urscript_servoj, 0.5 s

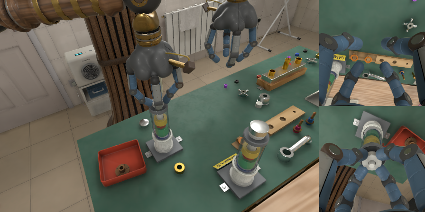R joints 20 85 -87 87 85 -93 168, 720 8 235, 0 0 -100, -20 -98 0, 27, tips 0 -23 178, 23 0 178, 0 24 177, -23 0 178. L joints 58 82 -83 112 85 -100 31, 631 293 258, 0 0 -100, -92 39 0, 52, tips 0 36 179, 36 0 179, 0 -35 179, -36 0 179. Torso joints 396. Base. Camera 1146 -83 601, -73 16 -67, 30 95 -10
servoj([0.3530, 1.4920, -1.5103, 1.5188, 1.4898, -1.6215, 2.9339]) # right
rq_move(220) # right
set_thumb([0.000, -0.023, 0.178]) # right
set_index([0.023, 0.000, 0.178]) # right
set_middle([0.000, 0.024, 0.177]) # right
set_ring([-0.023, 0.000, 0.178]) # right
servoj([1.0112, 1.4330, -1.4443, 1.9623, 1.4894, -1.7401, 0.5344]) # left
rq_move(188) # left
set_thumb([0.000, 0.036, 0.179]) # left
set_index([0.036, 0.000, 0.179]) # left
set_middle([0.000, -0.035, 0.179]) # left
set_ring([-0.036, 0.000, 0.179]) # left
set_torso([0.396])
set_base([0.000, 0.000, 0.0000])

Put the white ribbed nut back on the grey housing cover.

servoj([0.3534, 1.4919, -1.5100, 1.5219, 1.4842, -1.6219, 2.8307]) # right
rq_move(238) # right
set_thumb([0.000, -0.021, 0.176]) # right
set_index([0.019, 0.000, 0.176]) # right
set_middle([0.000, 0.020, 0.176]) # right
set_ring([-0.019, 0.000, 0.176]) # right
set_index([0.035, 0.000, 0.179]) # left
set_base([0.000, 0.000, -0.0002])
